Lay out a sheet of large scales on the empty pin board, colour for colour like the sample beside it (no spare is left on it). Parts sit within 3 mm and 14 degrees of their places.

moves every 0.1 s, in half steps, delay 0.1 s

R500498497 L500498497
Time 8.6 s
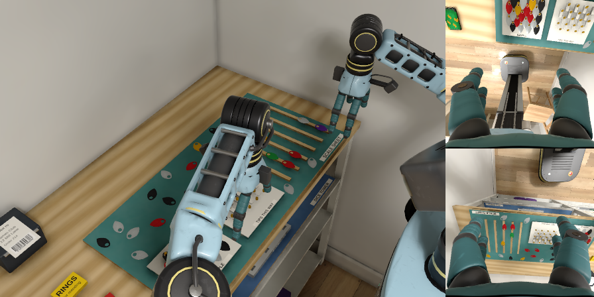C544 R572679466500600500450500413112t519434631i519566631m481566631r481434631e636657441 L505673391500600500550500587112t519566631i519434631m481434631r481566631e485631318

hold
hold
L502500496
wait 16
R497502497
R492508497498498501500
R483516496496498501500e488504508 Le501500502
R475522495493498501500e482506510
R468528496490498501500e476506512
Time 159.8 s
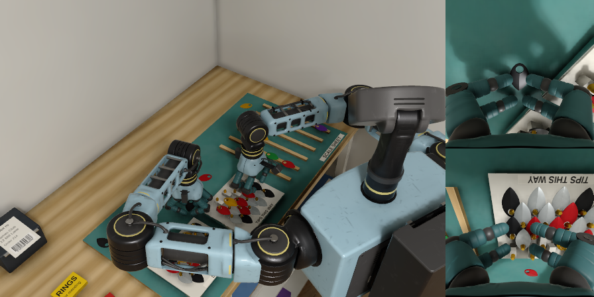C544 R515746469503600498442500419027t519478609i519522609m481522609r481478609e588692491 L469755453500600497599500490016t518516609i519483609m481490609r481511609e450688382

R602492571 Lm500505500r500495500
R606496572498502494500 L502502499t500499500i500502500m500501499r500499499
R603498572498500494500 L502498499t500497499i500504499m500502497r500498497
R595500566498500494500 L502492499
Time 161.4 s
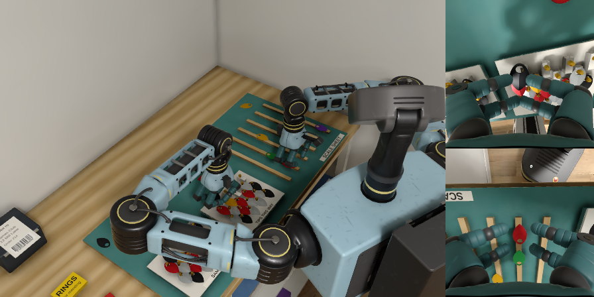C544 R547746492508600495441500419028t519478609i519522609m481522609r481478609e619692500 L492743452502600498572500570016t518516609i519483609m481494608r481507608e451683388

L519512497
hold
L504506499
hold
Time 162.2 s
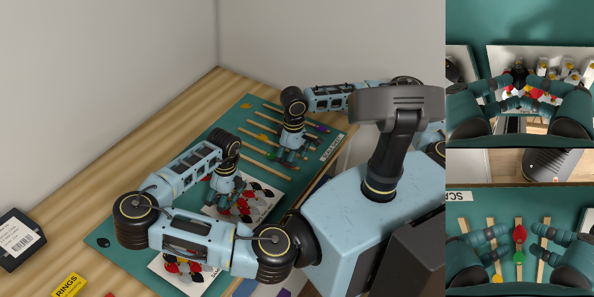C544 R547746492508600495441500419028t519478609i519522609m481522609r481478609e619692500 L496745452503600498558500581016t518516609i519483609m481494608r481507608e452684390

R502536499t500501500i500499500m500499500r500501500
R502534499t500502499i500497499m500497499r500503499e497508500 L499504498
R503526497t500503499i500497498m500496498r500503498 L500508500
R503518497t500500501i500500501m500500501r500500501 L502512499
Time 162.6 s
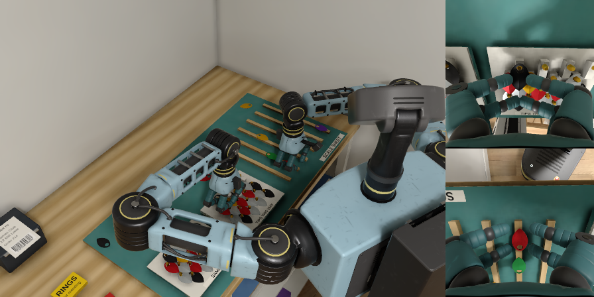C544 R547751492508600495441500419024t519480608i519520609m481520608r481480609e619694499 L496746452503600498558500581016t518516609i519483609m481494608r481507608e452684390

Ri500501501r500499501 L502512499
R502506499 L502512499
hold
hold
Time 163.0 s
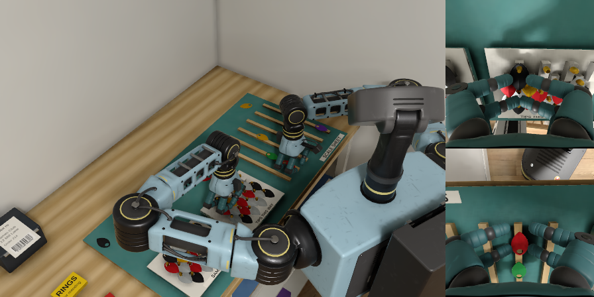C544 R547753492508600495441500419024t519480609i519520609m481520609r481480609e619694499 L496748452503600498558500581016t518516609i519483609m481494608r481507608e452685390

hold
hold
Rt500505500i500495500m500495500r500505500 Lt500498499i500504498m500502499r500498499
L502498499t500499500i500501500m500501500r500499500
Rt500505500i500495500m500495500r500505500 L502496499t500501500i500499500m500499500r500501500
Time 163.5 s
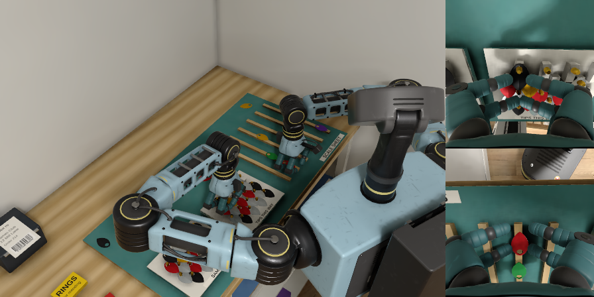C544 R547753492508600495441500419020t519482609i519518609m481518609r481482609e619694499 L496748452503600498558500581016t518516609i519483609m481494608r481507608e452685390

Rt500505500i500495500m500501500r500499500 L502492499500498500500t500504500i500496500m500497500r500503500
Rt500505500i500495500m500501500 L498480501500492500500t500506500i500494500m500495500r500505500e501486502
Rt500505500i500495500m500502500r500498500 L494468508500480500500t500506500i500494500m500486500r500513500
Rt500505500i500495500 L481468524500452500500t500503500i500498500m500487501r500512501
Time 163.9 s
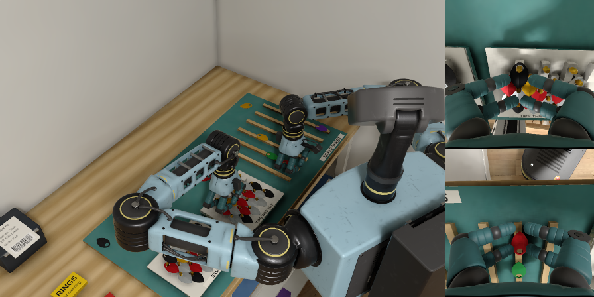C544 R547753492508600495441500419008t519488609i519512609m481517609r481483609e619694499 L495747452503600498557500582024t518520609i519479609m481490608r481510608e452685390

Rt500505500i500495500 L470474542500422500500r500510501
Rt500505500i500495500 L459486553500398500500
Rt500504500i500495500 L451492560500386500500
R502496499t500501499i500499499m500497499r500503499 L445498562500382500500m500499500
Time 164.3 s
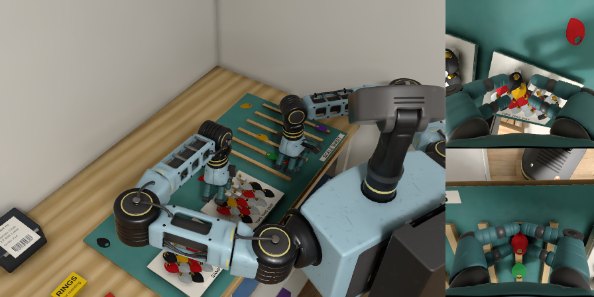C544 R547753492508600495441500419000t519494610i519507609m481518609r481482609e619694499 L490743458504600499519500598028t518522609i519478609m481479609r481521609e452683391

R502494499t500500498i500499498 L443498562501380502500e509496526
R502488499 L440498562501380502500e511492528
R502482499t500502499i500497498m500497499r500503499 L437498562501380502500
R498470494 L434498561501380502500
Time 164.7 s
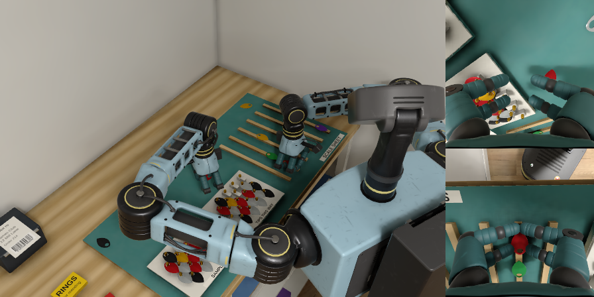C544 R547752492508600495441500419000t519493609i519507608m481516609r481484609e619694499 L481743468504600501456501590028t518522609i519478609m481478609r481522609e453682395

R490460488i500498499 L431498558501380502500
R468452472 L429500555501380502500
R444450453 L426500552501380502500
R421462436 L425500551501380502500
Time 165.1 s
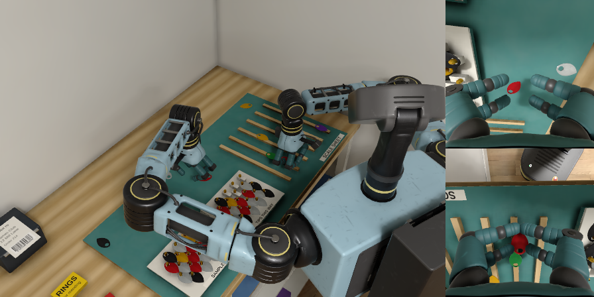C544 R545746490508600495441500419000t519494609i519507609m481516609r481484609e618691499 L470743478502600502410501544028t518522609i519478609m481478609r481522609e455682400

R408478423 L424498546501380502500
R400490417 L426498542501380502500
R399496415 L429500540501384502500
R400498417 L436504533501392502500
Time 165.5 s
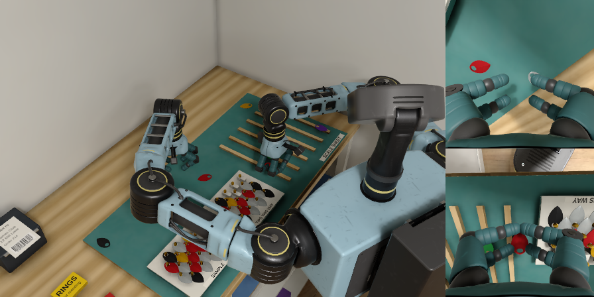C544 R530743479509599495441501419000t519494609i519507609m481516609r481484609e603690497 L457743485500600503402501480028t518522609i519478609m481478609r481522609e458683406

R404500419e397498453 L445510528500406503500
R414500426t500501499e410494453 L457518521500426503500
R426502434 L469524513500444503500e521506527
R440504448 L482524507501466502500e513508518
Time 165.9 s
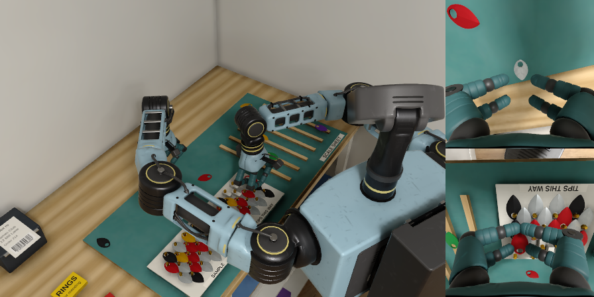C544 R515743466509599495441501419000t519494609i519507609m481516609r481484609e586690490 L448745490499600502423500436028t518522609i519478609m481478609r481522609e461684412

R456508461i500499499 L494518502
R474510475
R487510488 L504506499
R496508495
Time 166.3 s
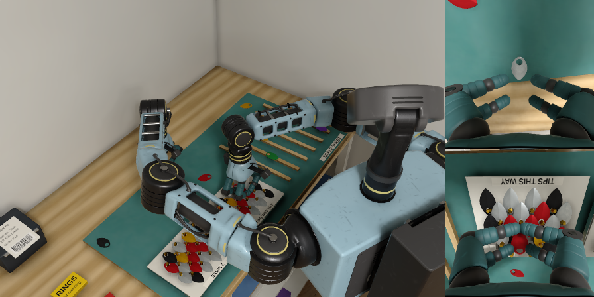C544 R508744460508600495441501419000t519494609i519507609m481516609r481484609e578690484 L446748490498600502431500428028t518522609i519478609m481478609r481522609e462685414

R502506499
hold
hold
L502498499
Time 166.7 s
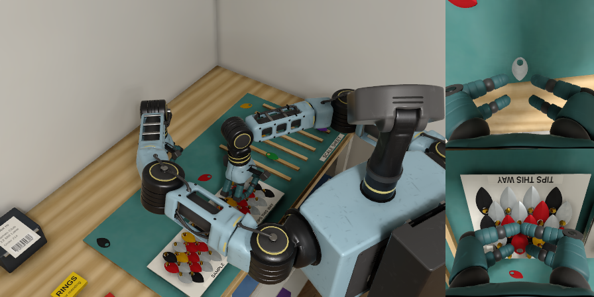C544 R508745460508600495441500419000t519494609i519507609m481516609r481484609e577690483 L447748490498600502431500428028t518522609i519478609m481478609r481522609e462685414

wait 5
L505498496
hold
hold
hold
